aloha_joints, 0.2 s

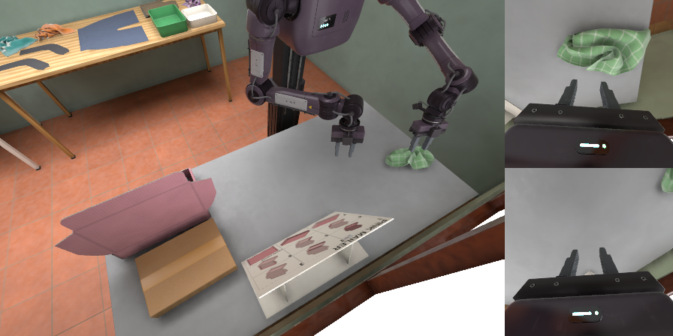R joints -2 8 -31 108 -13 -92 84, 413 -53 140, 20 0 -98, 63 77 13, 40. L joints 32 44 -43 85 -67 -37 81, 524 247 120, 24 -9 -97, 34 94 0, 44. Torso joints 871. Base. Camera 774 -606 885, -52 22 -83, 45 89 -4
[0.560, 0.760, -0.747, 1.486, -1.165, -0.647, 1.420, 0.40, -0.039, 0.138, -0.533, 1.881, -0.223, -1.599, 1.468, 0.36, 0.871, 0.000, 0.000, 0.000]

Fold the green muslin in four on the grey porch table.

[0.566, 0.758, -0.742, 1.469, -1.165, -0.646, 1.424, 0.40, -0.034, 0.142, -0.542, 1.880, -0.227, -1.593, 1.465, 0.36, 0.871, 0.000, 0.000, 0.000]
